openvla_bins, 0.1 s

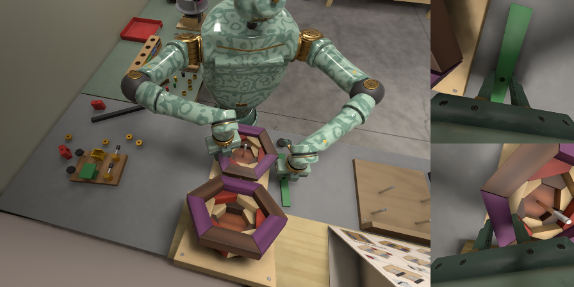R 26 45 765, 1 51 86, 96 -26 14, 37. L 273 136 812, 0 51 86, 100 6 -3, 29. Base. Camera 790, -1 -50 -87

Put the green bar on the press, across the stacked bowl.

128 128 128 128 128 128 0 128 128 128 128 128 128 3 128 128 128
